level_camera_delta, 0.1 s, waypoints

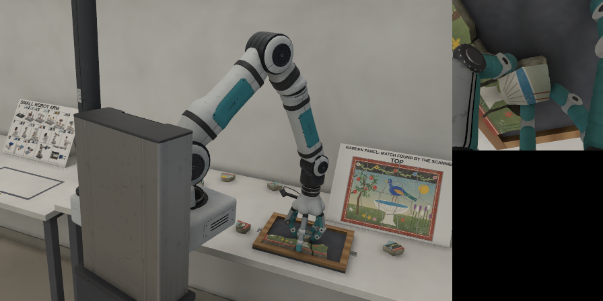R 300 705 1205, 0 100 0, 100 0 -4, 46, tips 0 -31 146, 89 -29 145, 19 26 146, -18 25 146, -98 -32 141. Base. Camera 746, 2 33 94, 100 -5 0

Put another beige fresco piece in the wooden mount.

R500508501499500500486t500508497i500500500m496495498r504494498l499500499 B500500500
